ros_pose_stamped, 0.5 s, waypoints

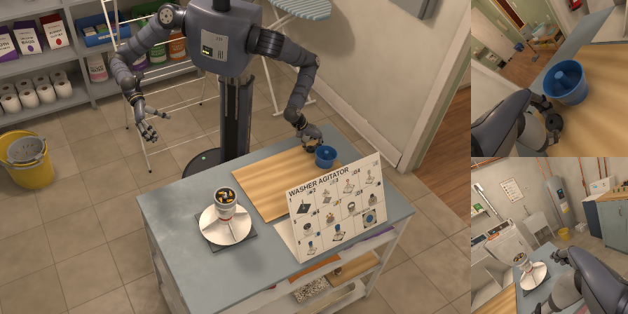R 503 -34 289, -12 88 -47, 99 13 0, 96, tips 15 -12 123, 21 106 124, 4 106 125, -13 107 122, -28 104 102. L 101 475 33, 0 0 -100, 48 -88 0, 28, tips 15 -25 124, 24 -68 125, 6 -68 125, -10 -40 61, -21 -40 55. Base. Camera 1506 731 1455, -62 -28 -73, -43 90 2
right_pose: {position: {x: 0.5033, y: -0.0339, z: 0.2894}, orientation: {x: -0.565, y: -0.644, z: -0.340, w: 0.387}}
right_gripper: {position: 0.0960}
right_thumb: {thumb_x: 0.0150, thumb_y: -0.0121, thumb_z: 0.1231}
right_index: {index_x: 0.0211, index_y: 0.1057, index_z: 0.1242}
right_middle: {middle_x: 0.0040, middle_y: 0.1063, middle_z: 0.1253}
right_ring: {ring_x: -0.0125, ring_y: 0.1067, ring_z: 0.1216}
right_little: {little_x: -0.0281, little_y: 0.1044, little_z: 0.1022}
left_pose: {position: {x: 0.1015, y: 0.4746, z: 0.0328}, orientation: {x: -0.969, y: -0.248, z: 0.001, w: 0.002}}
left_gripper: {position: 0.0276}
left_thumb: {thumb_x: 0.0152, thumb_y: -0.0250, thumb_z: 0.1241}
left_index: {index_x: 0.0239, index_y: -0.0677, index_z: 0.1250}
left_middle: {middle_x: 0.0057, middle_y: -0.0676, middle_z: 0.1253}
left_ring: {ring_x: -0.0096, ring_y: -0.0403, ring_z: 0.0609}
left_little: {little_x: -0.0211, little_y: -0.0396, little_z: 0.0553}
base: {forward: 0.0000, left: 0.0000, turn_left: 0.000}

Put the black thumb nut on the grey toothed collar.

right_pose: {position: {x: 0.5033, y: -0.0343, z: 0.2897}, orientation: {x: -0.565, y: -0.644, z: -0.340, w: 0.387}}
left_pose: {position: {x: 0.1353, y: 0.4637, z: 0.1010}, orientation: {x: -0.974, y: -0.226, z: 0.000, w: 0.002}}
left_gripper: {position: 0.0127}
left_thumb: {thumb_x: 0.0167, thumb_y: -0.0445, thumb_z: 0.1186}
left_index: {index_x: 0.0229, index_y: -0.0582, index_z: 0.1225}
left_middle: {middle_x: 0.0056, middle_y: -0.0566, middle_z: 0.1212}
left_ring: {ring_x: -0.0101, ring_y: -0.0417, ring_z: 0.0567}
left_little: {little_x: -0.0213, little_y: -0.0409, little_z: 0.0522}
base: {forward: 0.0000, left: 0.0001, turn_left: 0.000}
